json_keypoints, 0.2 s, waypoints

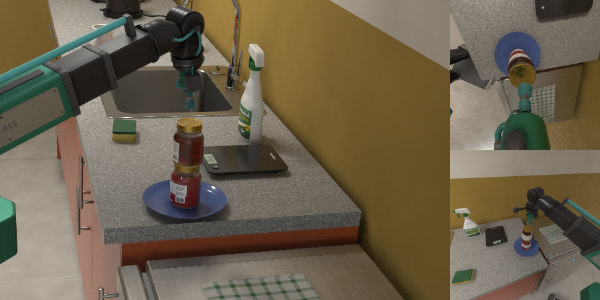R 271 603 250, 5 14 -99, 63 76 14, 40. Camera 1084 -751 831, -43 81 -40, 87 49 7
{"arm": {"points": [265.3, 585.6, 368.2, 252.5, 579.7, 245.3, 290.3, 625.5, 253.8]}}

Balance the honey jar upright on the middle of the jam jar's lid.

{"arm": {"points": [258.3, 566.2, 386.9, 251.7, 578.2, 263.9, 288.9, 622.1, 280.9]}}
